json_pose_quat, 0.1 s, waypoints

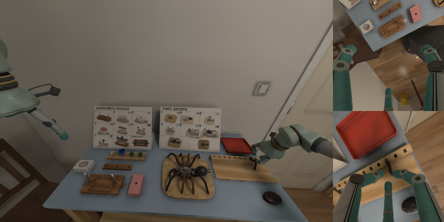R 531 -506 99, 31 -1 -95, -84 -47 -27, 23, tips 0 -19 147, 17 10 147, -17 9 147. L 368 399 396, 0 0 -100, 0 -100 0, 142, tips 0 82 147, 71 -41 147, -71 -41 147. Base. Camera 116 1 630, 87 1 -50, 1 -100 0
{"right": {"position": [0.531, -0.506, 0.099], "rotation": [0.075, -0.846, 0.510, -0.136], "gripper": 0.023, "thumb": [0.000, -0.019, 0.147], "index": [0.017, 0.010, 0.147], "middle": [-0.017, 0.009, 0.147]}, "left": {"position": [0.368, 0.399, 0.396], "rotation": [0.001, -1.000, 0.000, 0.001], "gripper": 0.142, "thumb": [0.000, 0.082, 0.147], "index": [0.071, -0.041, 0.147], "middle": [-0.071, -0.041, 0.147]}, "base": [0.000, 0.000, 0.000]}

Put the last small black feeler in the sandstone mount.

{"right": {"position": [0.530, -0.507, 0.083], "rotation": [0.070, -0.845, 0.513, -0.135], "thumb": [0.000, -0.020, 0.147], "index": [0.016, 0.010, 0.146], "middle": [-0.017, 0.010, 0.147]}, "left": {"rotation": [0.000, -1.000, 0.000, 0.001]}}
